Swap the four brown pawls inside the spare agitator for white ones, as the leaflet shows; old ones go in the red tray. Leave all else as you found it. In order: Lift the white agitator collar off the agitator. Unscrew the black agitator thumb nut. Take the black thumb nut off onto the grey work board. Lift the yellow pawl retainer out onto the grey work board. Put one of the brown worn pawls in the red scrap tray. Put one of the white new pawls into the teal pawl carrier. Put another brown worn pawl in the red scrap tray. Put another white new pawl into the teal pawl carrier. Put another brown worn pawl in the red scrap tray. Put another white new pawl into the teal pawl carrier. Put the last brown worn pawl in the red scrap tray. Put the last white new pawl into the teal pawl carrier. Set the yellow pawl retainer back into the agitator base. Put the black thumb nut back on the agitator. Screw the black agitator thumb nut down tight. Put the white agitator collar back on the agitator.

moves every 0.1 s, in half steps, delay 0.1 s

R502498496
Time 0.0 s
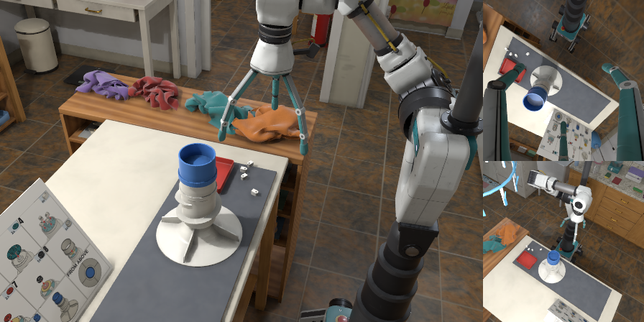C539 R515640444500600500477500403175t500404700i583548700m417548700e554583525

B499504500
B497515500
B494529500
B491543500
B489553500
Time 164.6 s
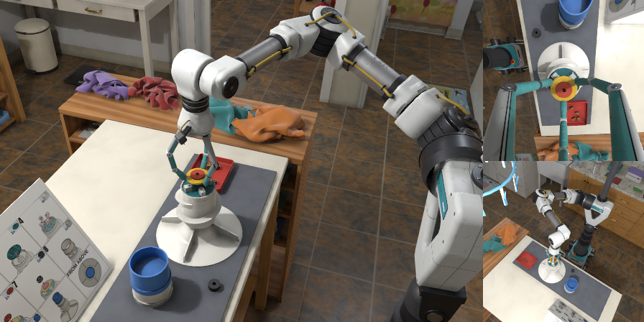C539 R476691465500600500435500576052t500468699i528517699m472516699e552617517

R501510498
R503510497
R503510497
R502510496
R502510496
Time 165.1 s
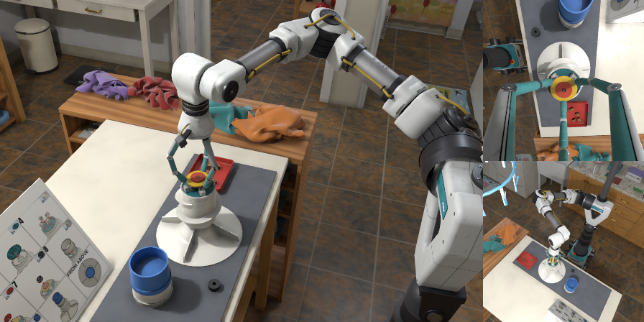C539 R476694465500600500435500576052t500468699i528517699m472516699e552618517

R502510496
hold
hold
R502498496
R501498498
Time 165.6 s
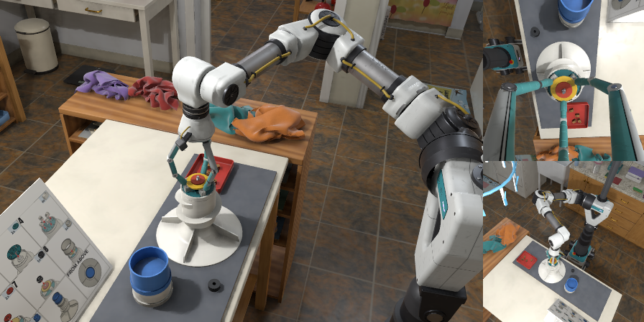C539 R476695465500600500435500576052t500468699i528517699m472516699e552619518

hold
hold
hold
hold
hold
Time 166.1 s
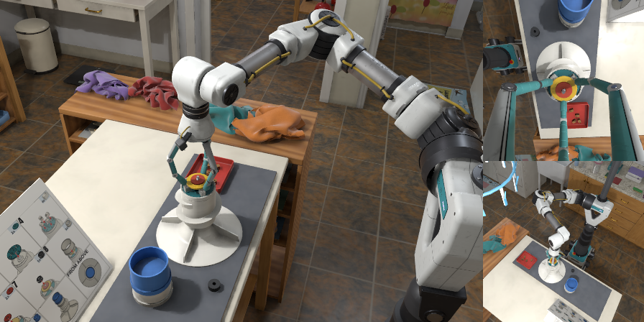C539 R476695465500600500435500576052t500468699i528517699m472516699e552619518

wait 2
Rt500509498i487493497m513493497
Rt500504499i494497499m506496499
Rt500499500i500500501m499500500
Ri501501500
Rt500499500i501501500m499501500
Rt500498500i502501500m499501500
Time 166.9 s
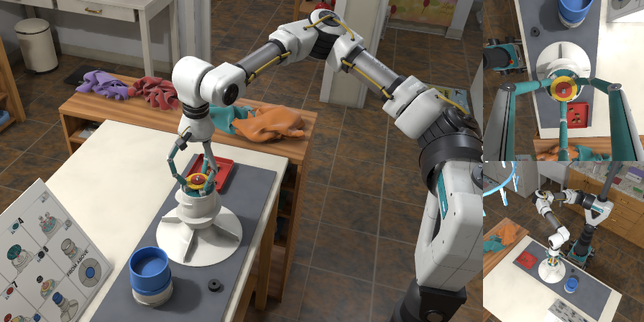C539 R476695465500600500435500576055t500466699i529518700m471517699e552619518

Rt500497500i503502500m498502500
Rt500496500i504502500m497502500
Rt500498500i504502500m498501500
hold
Ri501500500m499500500
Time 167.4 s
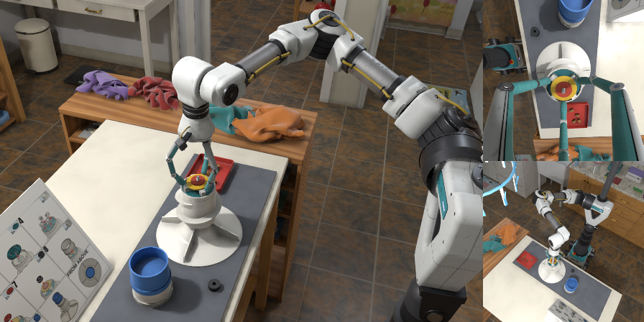C539 R476695465500600500435500576063t500462699i533520699m468519699e552619518

R502496496i499499500
Rt500499500
R502488496
R503478497
R504462491
R506448481
R510448463500476500500
